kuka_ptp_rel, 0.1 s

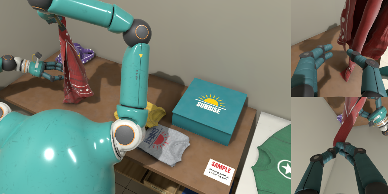R joints 170 39 -58 90 88 -106 -43, 408 73 465, 77 22 -61, -51 78 -36, 0, tips 0 -6 145, 12 -1 145, -12 5 148. L joints 139 108 -111 127 -8 31 -172, 462 140 151, 23 -92 -33, -97 -24 0, 36, tips 0 27 146, 12 -26 146, -12 -26 146. Torso joints 305. Base. Camera -452 -359 897, 73 9 -68, 13 -99 0

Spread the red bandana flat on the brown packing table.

R: PTP_REL {A1 -0.10, A2 0.05, A3 0.00, A4 0.15, A5 0.00, A6 0.04, A7 0.08}
R: GRIP(0.1)
L: PTP_REL {A1 -8.58, A2 -0.65, A3 8.71, A4 -0.30, A5 0.41, A6 0.07, A7 -0.20}
L: GRIP(35.9)
